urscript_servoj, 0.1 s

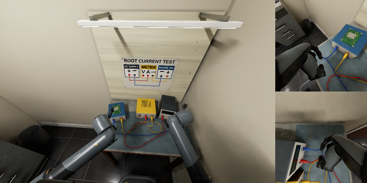R joints -6 13 -20 117 0 -97 147, 478 -220 116, 53 40 -75, -34 -71 -62, 8, tips 17 30 108, 25 64 109, 6 44 75, -13 40 66. L joints -8 39 -37 133 6 -100 134, 397 197 136, 20 -42 -89, -15 -91 39, 8, tips 17 -29 108, 25 -63 109, 6 -44 75, -13 -40 66. Torso joints 784. Base. Camera 132 6 744, 73 5 -68, 7 -100 0
servoj([-0.1015, 0.2276, -0.3407, 2.0361, 0.0040, -1.6929, 2.5676]) # right
rq_move(235) # right
set_thumb([0.017, 0.030, 0.108]) # right
set_index([0.025, 0.064, 0.109]) # right
set_middle([0.006, 0.044, 0.075]) # right
set_ring([-0.013, 0.040, 0.066]) # right
servoj([-0.1358, 0.6841, -0.6401, 2.3276, 0.1096, -1.7413, 2.3472]) # left
rq_move(234) # left
set_thumb([0.017, -0.029, 0.108]) # left
set_index([0.025, -0.063, 0.109]) # left
set_middle([0.006, -0.044, 0.075]) # left
set_ring([-0.013, -0.040, 0.066]) # left
set_torso([0.784])
set_base([0.000, 0.000, 0.0000])

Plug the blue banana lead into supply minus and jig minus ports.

servoj([-0.1222, 0.2281, -0.3467, 2.0524, -0.0074, -1.6792, 2.5698]) # right
set_thumb([0.017, 0.029, 0.108]) # right
servoj([-0.1514, 0.6957, -0.6544, 2.3493, 0.0913, -1.7385, 2.3387]) # left
rq_move(233) # left
set_index([0.025, -0.064, 0.109]) # left
set_middle([0.006, -0.044, 0.074]) # left
set_ring([-0.013, -0.041, 0.066]) # left
set_base([0.000, 0.000, 0.0001])
